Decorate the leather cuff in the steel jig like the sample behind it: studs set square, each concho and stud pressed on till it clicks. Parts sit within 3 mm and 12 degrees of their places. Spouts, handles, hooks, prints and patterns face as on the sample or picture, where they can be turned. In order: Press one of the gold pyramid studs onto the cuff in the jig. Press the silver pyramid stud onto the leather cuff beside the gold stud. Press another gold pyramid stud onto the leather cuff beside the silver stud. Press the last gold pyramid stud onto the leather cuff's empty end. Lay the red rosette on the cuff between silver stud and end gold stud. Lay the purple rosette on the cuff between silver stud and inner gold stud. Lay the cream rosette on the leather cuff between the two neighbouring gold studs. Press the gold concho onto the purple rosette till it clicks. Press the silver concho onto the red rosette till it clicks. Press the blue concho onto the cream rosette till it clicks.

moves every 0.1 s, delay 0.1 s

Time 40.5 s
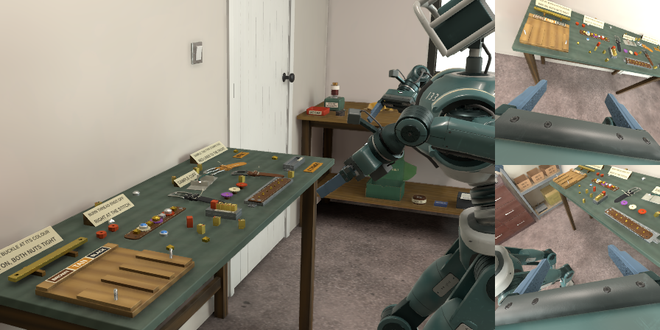C515 R610590723440562450436502577110e700596724 L544586548442565549555487583110e645560494

hold
B501499500
B505495499
B511490497
B516486495
B521481494
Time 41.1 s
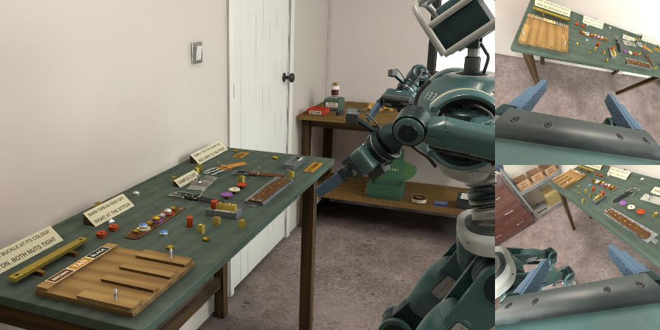C515 R609590726440563450437501578110e698596728 L542586551442565549555487582110e642560498

B525477493
B530473492
B533470491
B536467490
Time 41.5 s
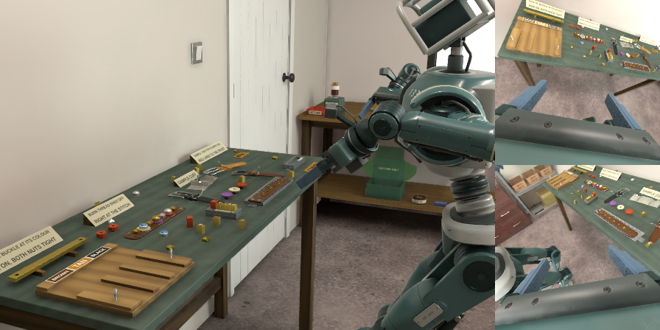C515 R603590740439562451439501579110e692596741 L533586566444565551557487581110e630560512

B539464489
B541462488
B542461488
B542461488
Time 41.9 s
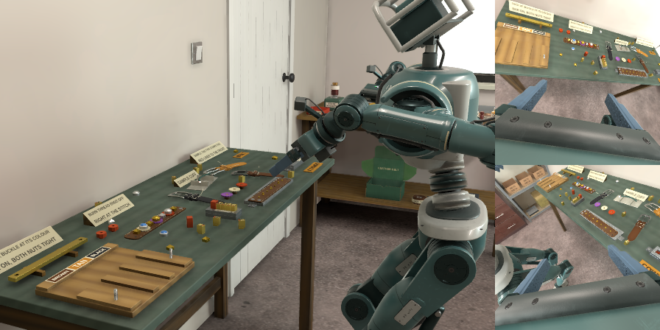C515 R597590758438563453441502581110e686596754 L521586587445565552559487579110e619560527

B542461488
B541462488
B540463489
B538465489
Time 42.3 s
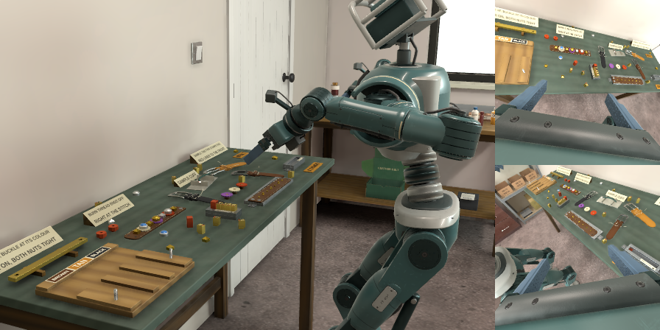C515 R589590780436562455444502583110e679596773 L508586612447565554562487577110e603560549

B536468490
B532471491
B528474492
B524478493
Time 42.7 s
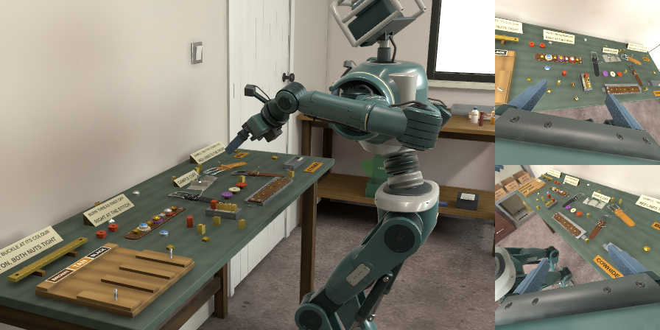C515 R583590801435563457446502584110e672596793 L496586636449565556565487575110e588560571

B520482494
B515487496
B509491498
hold
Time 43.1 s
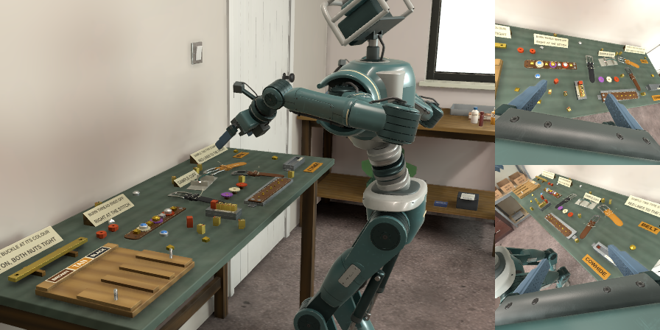C515 R580590811434562458448502585110e669596800 L490586647450565556566487574110e583560580

hold
hold
hold
hold
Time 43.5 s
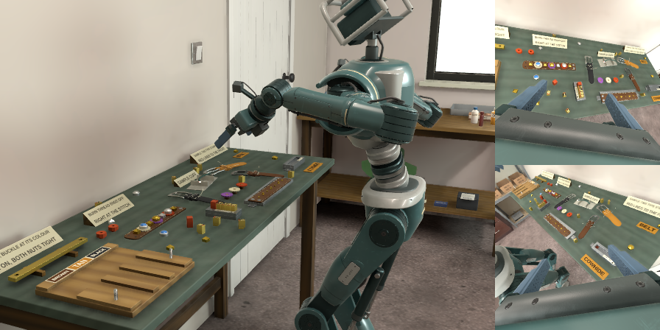C515 R580590812434562458448502585110e669596801 L490586647450565556566487574110e583560580

hold
hold
L498505498499500499500
L496511495498499498500
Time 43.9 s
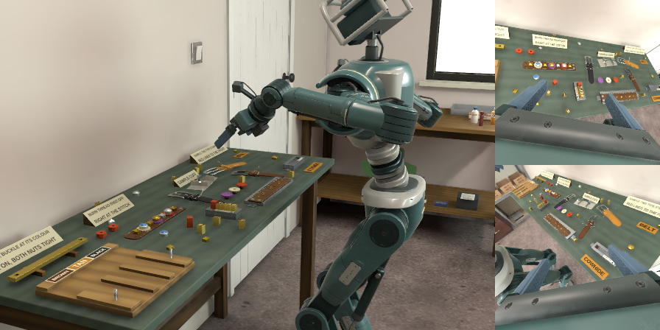C515 R580590812434562458448502585110e669596801 L490586647450565556566487574110e583560580

L492522490496499497500
L488532486494498496460
L484541483491498494460
L482546480490497493460e473492497
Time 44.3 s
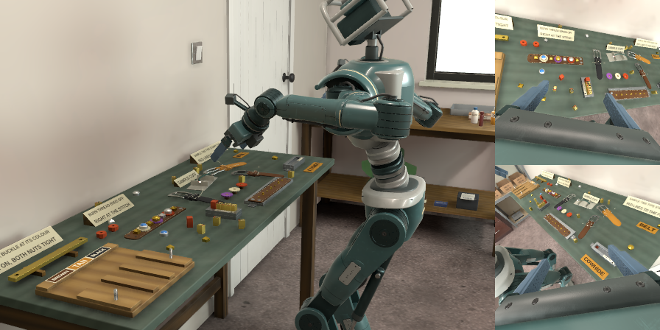C515 R580590812434562458448502585110e669596801 L486599642453573549563489577095e577556579

L481549479490497492460e469495497
L482549478490497493460e469498498
L483549479490497493460
L484550481490497493460
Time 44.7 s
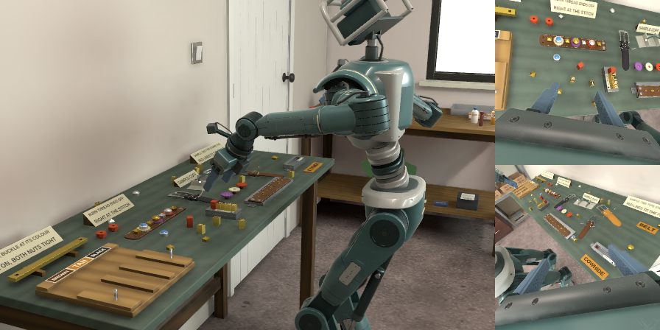C515 R580590812434562458448502585110e669596801 L479617634459583538560493580063e567555578

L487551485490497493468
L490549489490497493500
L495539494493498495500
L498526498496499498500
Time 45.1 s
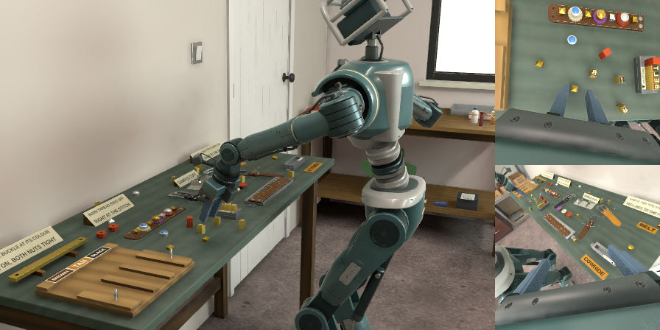C515 R580590812434563458448502585110e669596801 L474640628467592524556499583027e549557580

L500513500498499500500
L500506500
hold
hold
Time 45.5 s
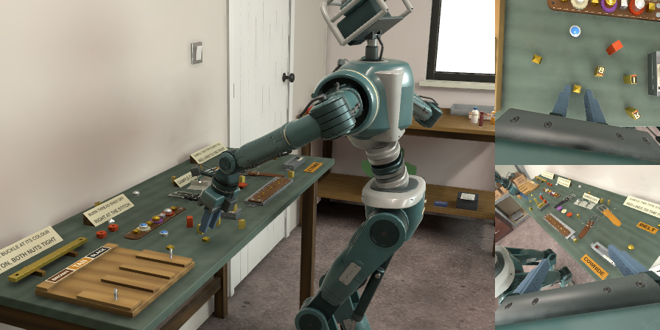C515 R580590812434562458448502585110e669596801 L474644628467592522556500583027e547557581

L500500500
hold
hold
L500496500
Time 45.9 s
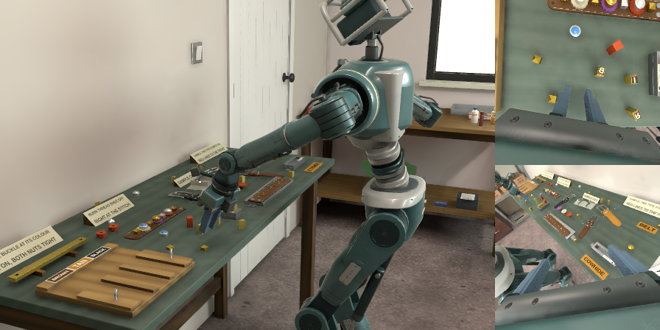C515 R580590812434562458448502585110e669596801 L474644628467592522556500583027e547557581

L500493499
L500492492
L500494482
L500497472500499500500e515499497
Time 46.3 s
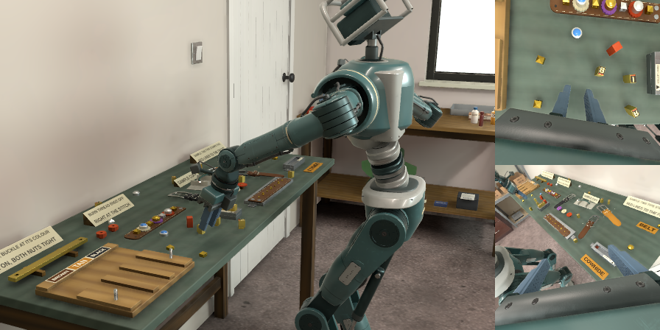C515 R580590812434562458448502585110e669596801 L474641624467592522556500583027e550556580

L500500468
L500505476500499500500
L500508488
L500507497
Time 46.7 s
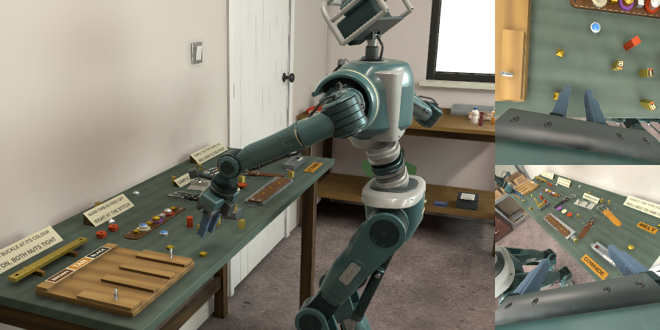C515 R580590812434562458448502585110e669596801 L474642615467592521555500584027e553556579

L500505500
hold
hold
hold
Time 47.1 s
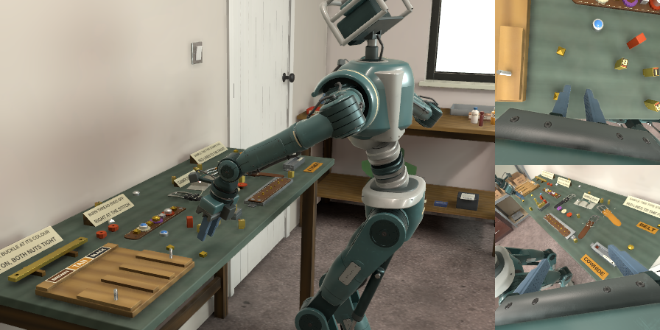C515 R580590812434562458448502585110e669596801 L474644615467592521555500584027e553556579

L500500500
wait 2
L500495500
L500490497
L500491483500499500500
L500497470501498500500
L500504472
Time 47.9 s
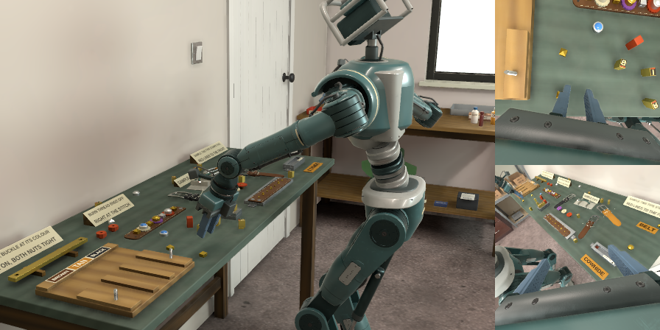C515 R580590812434562458448502585110e669596801 L474641610467592521554500584027e556555579

L500508482500499500500
L500507493
L499505498
hold
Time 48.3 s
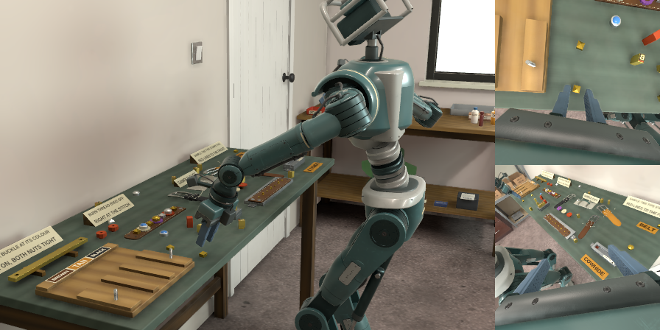C515 R580590812434562458448502585110e669596801 L474643604466592521553500585027e555556579

L500501500
hold
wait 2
L501502500
L501505500
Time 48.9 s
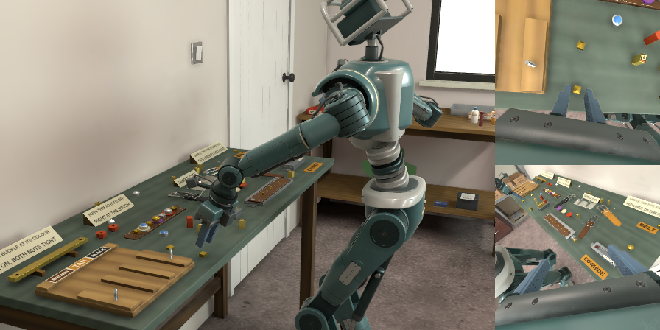C515 R580590812434562458448502585110e669596801 L473644604466592521553500585027e555556579

L501509501500501500500
L500512502
L497513503500501500500
L496512502
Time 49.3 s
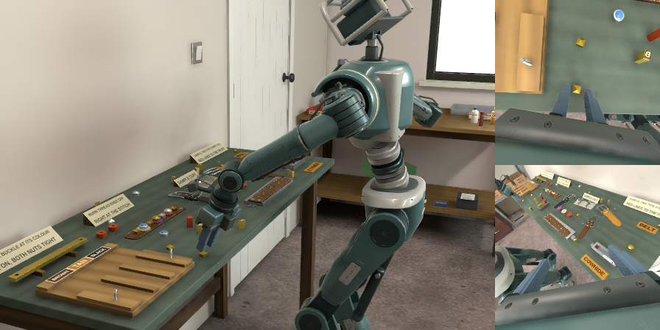C515 R580590812434562458448502585110e669596801 L474648604467592521554500584027e552556579

L496509502
L498506502
hold
hold
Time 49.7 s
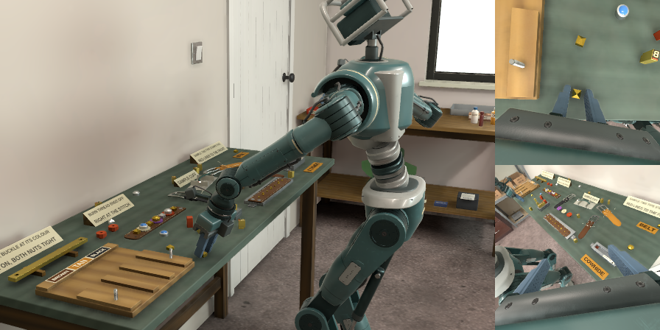C515 R580590812434562458448502585110e669596801 L472651605467592521554500584027e550557580

hold
L500500500500500500473
hold
hold
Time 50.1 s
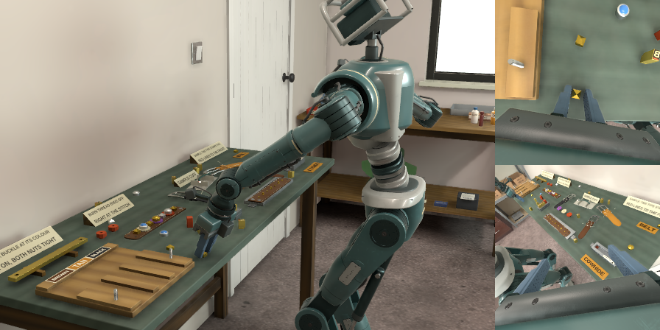C515 R580590812434562458448502585110e669596801 L472651605467592521554500584020e550557580

hold
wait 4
L500495500
L500487500
L501476503500499500500e513497498
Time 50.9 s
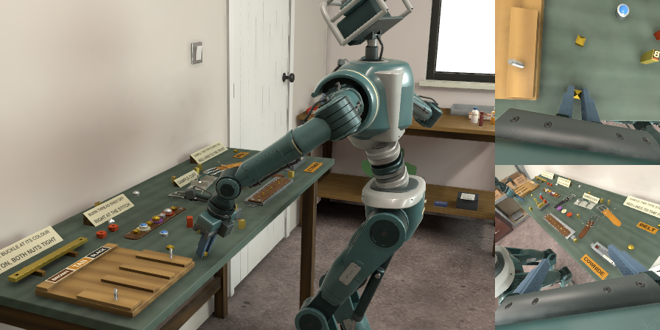C515 R580590812434563458448502585110e669596801 L472650605467592521554500584015e551557580

L502467508e516496498
L504466522500499500500e515497498
L507472537500499500500
L507483548500498500500
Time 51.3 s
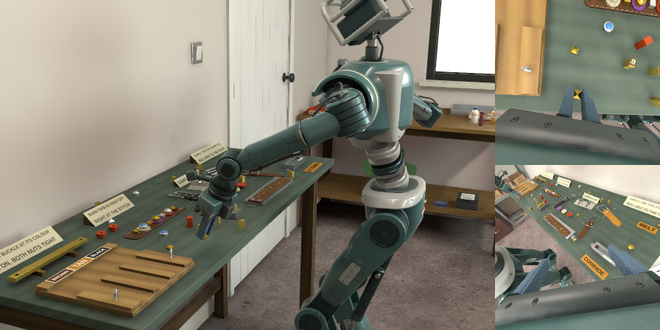C515 R580590812434562458448502585110e669596800 L474637611466592521553500585015e557555579

L509494552
L509499554500498500500
L509500554
L509500555501498500500
